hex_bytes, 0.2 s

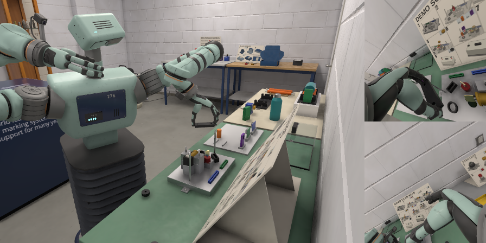R -224 71 600, 80 30 51, 49 16 -86, 81, tips 13 -10 103, 18 89 104, 3 90 105. L 76 309 792, 0 100 0, -99 0 -13, 68, tips 13 0 105, 18 -80 106, 4 -80 105. Base. Camera 469, -1 36 93, 100 2 0

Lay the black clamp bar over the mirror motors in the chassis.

8008008008008008000008008008008008008008008008008A287B80A7FD7FE934576800800800800800800800800800800800800
